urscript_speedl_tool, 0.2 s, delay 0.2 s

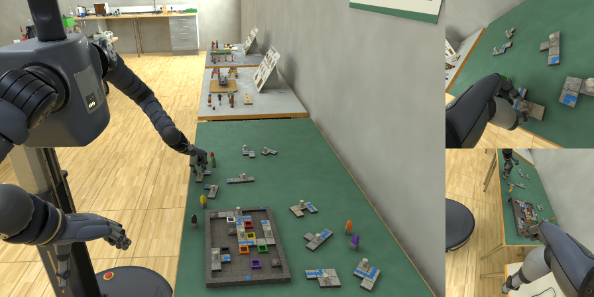R -265 461 449, 1 100 0, 52 0 86, 96, tips 15 -12 123, 21 106 124, 4 106 125, -13 107 122, -28 104 102. L -121 701 1161, 0 100 0, -75 0 -66, 9, tips 15 -30 124, 15 -64 125, 6 -44 74, -10 -40 66, -21 -39 59. Base. Camera 732, -2 46 89, 100 3 0

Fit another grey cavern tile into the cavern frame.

speedl(in_tool([0.000, 0.000, 0.000, 0.00, 0.00, 0.00]), a=5) # right
rq_move(0) # right
set_thumb([0.000, 0.000, 0.000]) # right
set_index([0.000, 0.000, 0.000]) # right
set_middle([0.000, 0.000, 0.000]) # right
set_ring([0.000, 0.000, 0.000]) # right
set_little([0.000, 0.000, 0.000]) # right
speedl(in_tool([0.001, -0.001, 0.006, 0.00, 0.00, 0.00]), a=5) # left
rq_move(249) # left
set_thumb([0.000, -0.026, 0.000]) # left
set_index([0.001, 0.023, 0.001]) # left
set_middle([0.000, 0.000, 0.000]) # left
set_ring([0.000, 0.000, 0.000]) # left
set_little([0.000, 0.000, 0.000]) # left
set_base([0.000, 0.000, 0.00])
